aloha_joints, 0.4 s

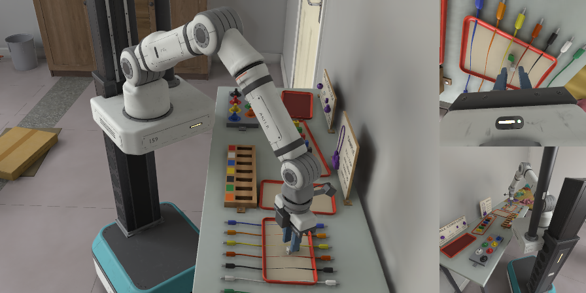R joints -6 56 80 0 44 -75, 692 62 44, -1 -1 -100, 99 -16 -1, 24. Torso joints 522. Base. Camera 1222 -523 846, -68 47 -56, 57 82 0
[-0.100, 0.972, 1.400, -0.006, 0.776, -1.308, 0.22, 0.522, 0.000, 0.000, 0.000]

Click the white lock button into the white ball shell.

[-0.101, 0.989, 1.402, -0.006, 0.758, -1.306, 0.22, 0.522, 0.000, 0.000, 0.000]
